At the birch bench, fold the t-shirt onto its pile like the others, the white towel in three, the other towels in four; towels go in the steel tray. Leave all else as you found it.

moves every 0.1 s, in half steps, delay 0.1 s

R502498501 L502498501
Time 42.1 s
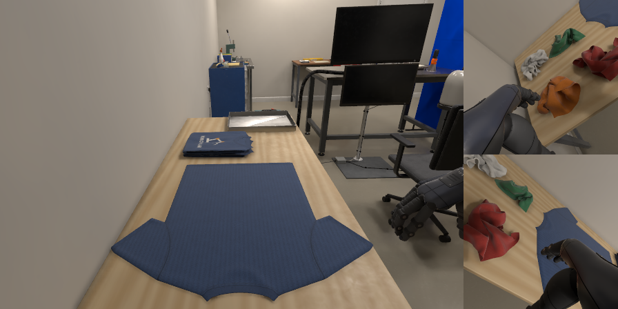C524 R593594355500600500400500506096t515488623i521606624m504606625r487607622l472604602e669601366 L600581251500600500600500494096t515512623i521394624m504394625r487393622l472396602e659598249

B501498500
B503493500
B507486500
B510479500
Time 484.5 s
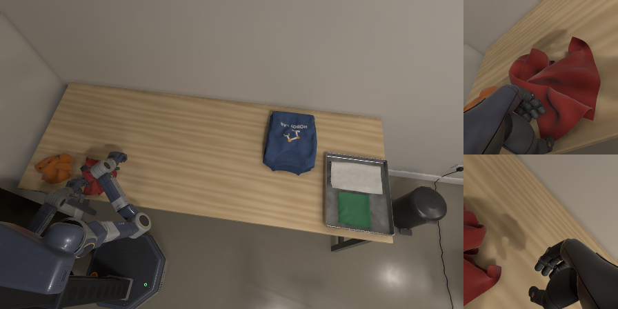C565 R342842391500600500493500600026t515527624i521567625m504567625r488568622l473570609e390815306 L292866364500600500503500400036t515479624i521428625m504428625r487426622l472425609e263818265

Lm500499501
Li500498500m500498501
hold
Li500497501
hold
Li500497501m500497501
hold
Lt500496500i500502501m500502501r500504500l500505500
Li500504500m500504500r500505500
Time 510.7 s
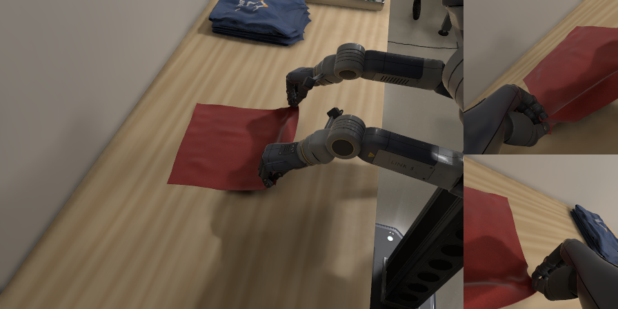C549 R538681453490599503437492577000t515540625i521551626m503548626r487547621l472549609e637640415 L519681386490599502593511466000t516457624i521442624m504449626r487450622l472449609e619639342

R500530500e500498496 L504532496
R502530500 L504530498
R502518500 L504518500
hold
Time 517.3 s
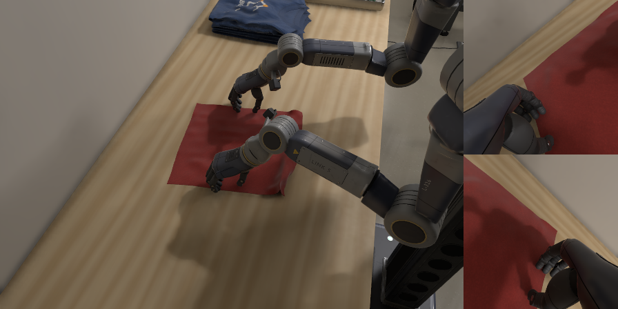C549 R504690459500600500402500518035t515522624i521572625m504572625r487573622l472574609e607648452 L491690390500600500598500482036t515478625i521428625m504428625r487427622l472425609e580649338

hold
hold
hold
L502498500
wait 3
R502500498
R502504498 L502504498
R502508498 L502506498
R500508500 L502506500
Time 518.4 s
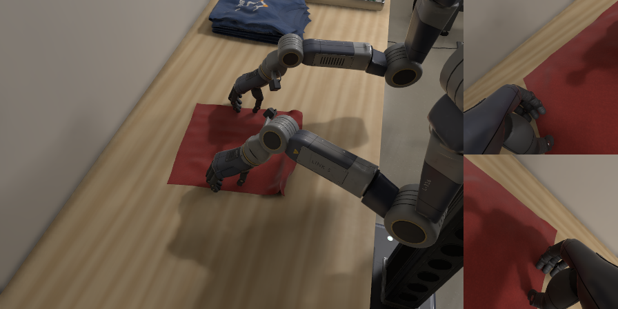C549 R504691459500600500402500518035t515522624i521572625m504572625r487573622l472574609e607649452 L491690390500600500598500482036t515478625i521428625m504428625r487427622l472425609e580649338

R502508500 L500506500
Ri500501500 L500508500
L502508500500500498500t501500500
L502508498
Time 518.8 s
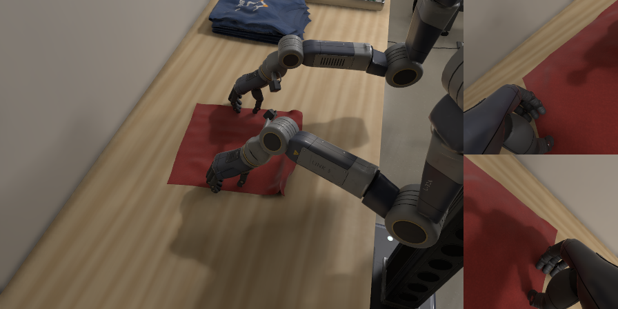C549 R504691459499600500402499518035t515521624i521572625m504572625r487573622l472574609e607648452 L491691390499600500598501482037t514479624i521428625m504428625r487427622l472425609e579649338

hold
hold
Rt500504500i500497500m500496500r500496500l500496500 Lt501495500i500503500m500504500r500504500l500504500
Ri500496500r500495500l500495500 Li500504500r500505500l500505500
R502506498m500495500r500495500l500495500 Li500504500m500504500r500505500l500505500
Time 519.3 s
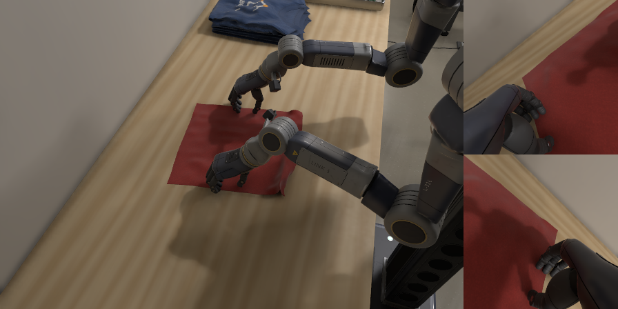C549 R504691459500600500402500518034t515522624i521571625m504570625r487571622l472573609e607648452 L491691390500600500598500482035t515479624i521429625m504429625r487429622l472427609e579649338

Rt500504500i500496500m500495500r500495500l501495500 Lt500495500i500504500m500504500r500505500l500505500
Rt500504500i500496500m500495500r500495500l501495500 Lt500495500i500504500m500504500r500505500l500505500
Rt500504500i500496500m500495500r500495500l500495500 L502506500t500494500i500504500m500504500r500505500l500505500
Rt500505500i500496500m500495500r500495500l500495500 Lt500494499i500504500m500504500r500505500l501505500
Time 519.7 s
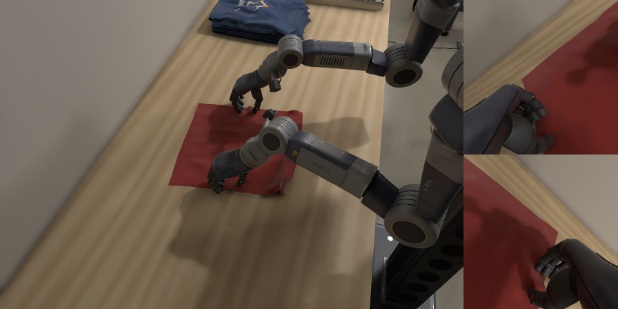C549 R504691459500600500402500518026t515524624i521566625m504564625r487564622l473566609e607648452 L491691390500600500598500482027t515476625i521434625m504434625r487436622l472434609e579649338

Rt500505500i500496500m500495500r500495500l500495500 Lt501493499i500504500m500504500r500505500l501505500
R502508500t501505500i500496500m500495500r500495500l500495500 Lt501494500i500504500m500504500r500505500l500505500
Rt501506500i500496500m500495500r500495500l500495500 Li500505500m500504500r500505500l500505500
R502506500t501506500i500495500m500495500r500494500l500495500 Lt500496500i500505500m500504500r500505500l500505500
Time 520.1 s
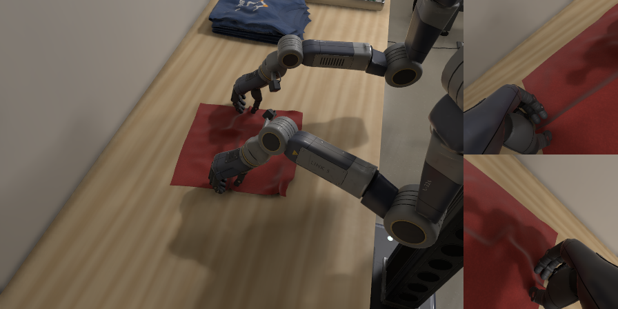C549 R504691459500600500402500518018t514527625i521561625m504559625r487558622l472560609e607648453 L491691390500600500598500482016t515470624i521438625m504439625r487442622l472440609e579649338

Rt500501500i500495500m500495500r500494500l500495500 L502508498t500495500i500505500m500505500r500505500l500505500
Ri500495500m500495500r500494500l500495500 Lt500494500i500505500m500505500r500505500l500505500
Ri500495500m500494500r500494500l500495500 Li500505500m500505500r500505500l500505500
R504508498i500494500m500494500r500495500l500494500 Lt500494500i500506500m500505500r500505500l500505500
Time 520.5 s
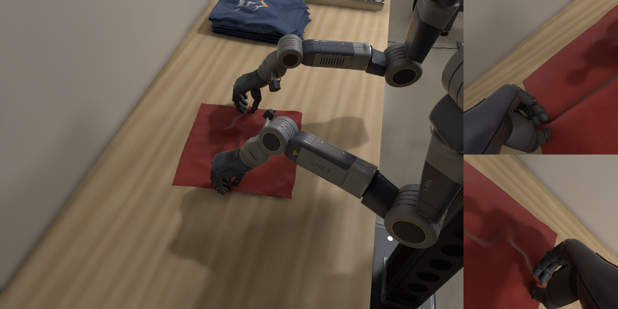C549 R503691459500600500402500518011t515528625i521556626m504553626r487551622l472554609e607648453 L491691390500600500598500482006t515465625i521444626m504444625r487448622l472446609e579649338

R504508498i500494500m500494500 Lt500494500i500506500m500505500r500505500l500504500
Ri500494499 L504508498t500494500i500507499m500505500
Rt501505499i500498499m500499499 Lt500498499i500506498m500506499
Rt501510498i500497498m500499499 L504508498t500494499i499504499m500502499
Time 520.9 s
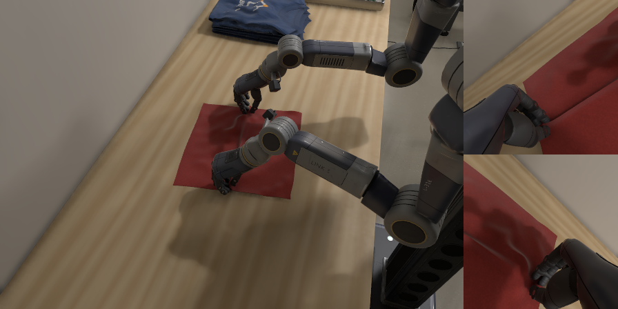C549 R503691459500600500402500518004t514529624i521549625m504547625r487547622l472549609e607648452 L491691390500600500598500482000t515462626i522448626m504448626r487453622l472451609e579649338

Rt501514497i499496498m500498499 Lt501488497i499506498m500503498
R502508500t501513497i499495498 Lt501483495i499507497m501503498
Lt502483495
hold
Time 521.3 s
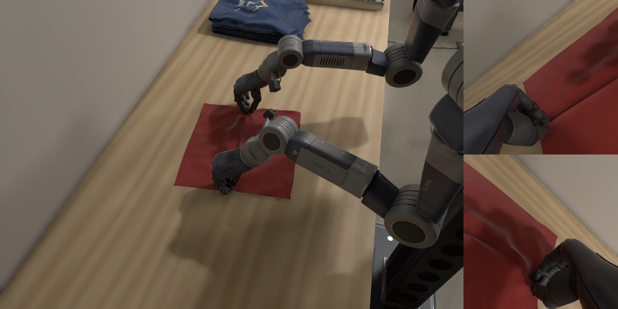C549 R504691459500600500402500518000t515534624i520549625m504547625r487547622l472549609e607648452 L491691390500600500598500482000t515462625i522448626m504449626r487453622l472451609e579649338

Lm500504498
hold
L502508500
hold
L502510498
hold
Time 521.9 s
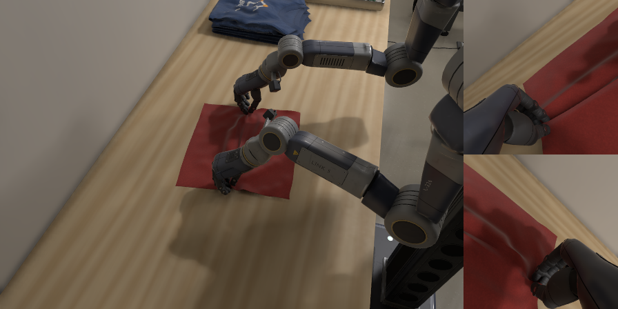C549 R504691459500600500402500518000t515534624i520549625m504547625r487547622l472549609e607648452 L491691390500600500598500482000t515461625i522447626m504449626r487453622l472451609e579649338

L502508498
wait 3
L502510500
hold
hold
L502508498
R502510500
hold
R502508500
hold
hold
R504494500 L500496498
R504482500 L500484498
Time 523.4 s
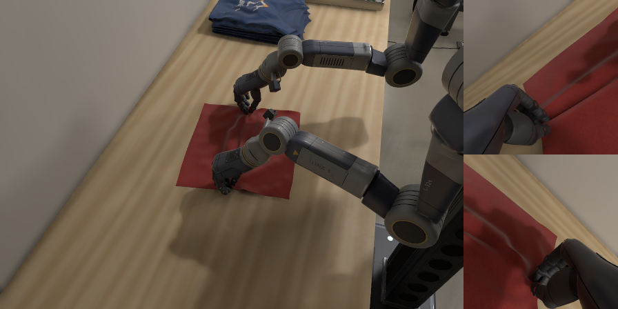C549 R504690459500600500402500518000t515534624i520549625m504547625r487547622l472549609e607649452 L491690390500600500598500482000t515460625i522447626m504449625r487453622l472451609e579649338

R502470500m501497498 L500472498500502500500t501486495
R504462498 L502464496
R508456497 L505456494
R510452497500502502500 L504452496500502502500
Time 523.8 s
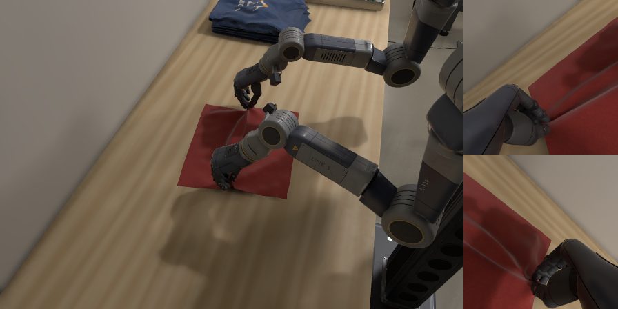C549 R504683458500600500402500519000t515535624i520549625m504548625r487547622l472549609e606648453 L491683390500600500598500481000t515460625i522447626m504449625r487453622l472451609e578649338

R512448497500504502500 L504450496500504504500
R515446496500504502500 L505446494
R515446496502502504500 L507444495502502502500
R519444494502502504500 L509444493502504504500
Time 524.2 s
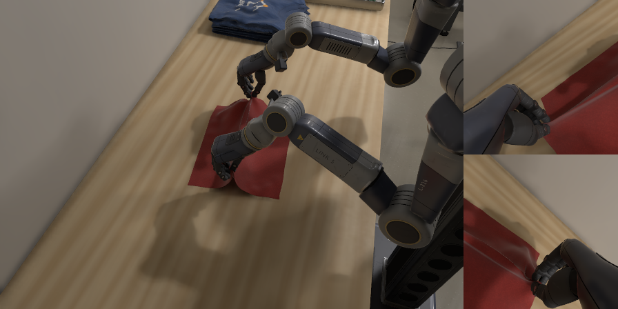C549 R507671458497600500402497521000t515535624i520549625m504548625r487547622l472549609e607649452 L492671389498600501598502479000t515460625i522447626m504449625r487453622l472451609e576649338

R525442493502504504500 L515444492502504504500
R529442489502506504500 L519442490502504504500
R534442488501506506500 L521442490501506506500
R538444488501506506500 L523442489501506506500
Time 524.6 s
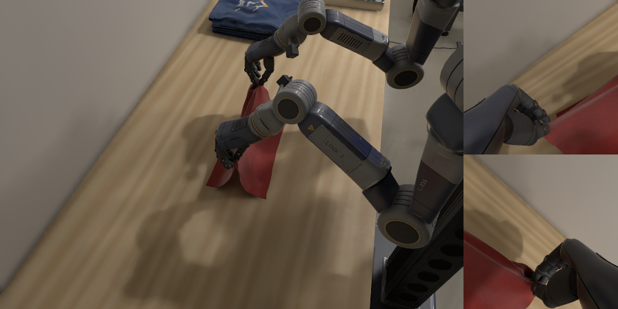C549 R513659456493600501403493525000t515535624i520549625m504548625r487547622l472549609e609649450 L495659387494600502597507475000t515460625i522447626m504449625r487453622l472451609e576649338

R542448487502506504500 L528448487501506506500
R546454483502504504500 L534454486501506506500
R552462482502504504500 L540462482502504504500
R559468478502504504500 L545468479500504504500
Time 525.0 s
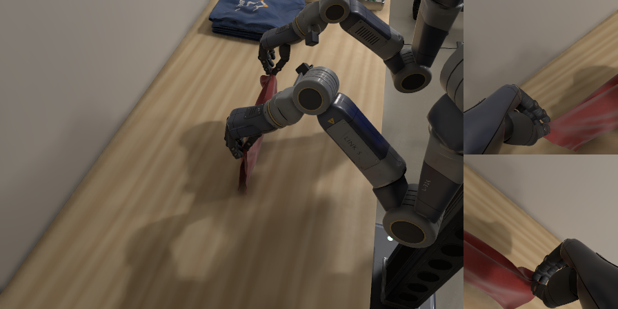C549 R522648452489599503405489528000t515535624i520549625m504548625r487547622l472549609e613649446 L502649385489599504595511472000t515460625i522447626m504449625r487453622l472451609e581649338

R561472477502504504500 L549472479500506504500
R559478478502506502500 L547476479
R538488486 L530486485500502502500
R513496495
